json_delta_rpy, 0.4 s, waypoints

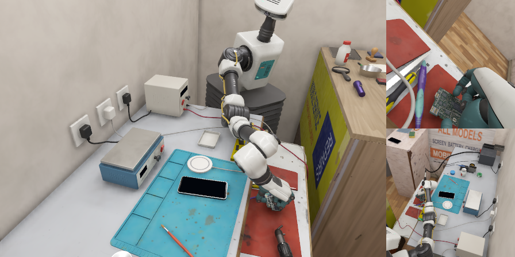R 676 -383 20, 0 0 -100, 54 84 0, 25, tips 16 19 107, 16 74 108, 6 44 67, -10 40 59, -21 40 53. Camera 1041 -865 676, -74 38 -55, 45 89 1

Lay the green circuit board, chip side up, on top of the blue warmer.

{"arm": {"position": {"x": -13.4, "y": 3.7, "z": 43.3}, "rotation": {"roll": 0.0, "pitch": 0.1, "yaw": 0.0}, "grip": 0.10, "thumb": {"thumb_x": 0.1, "thumb_y": 3.3, "thumb_z": -0.8}, "index": {"index_x": 0.5, "index_y": -3.2, "index_z": -0.8}, "middle": {"middle_x": 0.0, "middle_y": 1.0, "middle_z": -2.0}, "ring": {"ring_x": -1.0, "ring_y": 1.4, "ring_z": -1.3}, "little": {"little_x": 0.0, "little_y": 1.5, "little_z": -1.4}}}
